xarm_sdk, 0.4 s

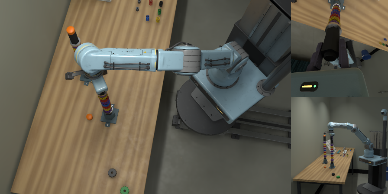R 625 -206 1123, 0 0 -100, -22 -98 0, 35. Base. Camera 760 268 2211, -21 -27 -94, -80 60 1
arm.set_servo_cartesian([624.5, -206.0, 1123.1, 179.8, -0.1, -12.8])
arm.set_gripper_position(414)
base.move(0.0, 0.0, 0.0)

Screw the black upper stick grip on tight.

arm.set_servo_cartesian([614.5, -197.3, 1123.0, 180.6, 0.1, -62.5])
arm.set_gripper_position(287)
base.move(-0.2, 0.2, 0.0)
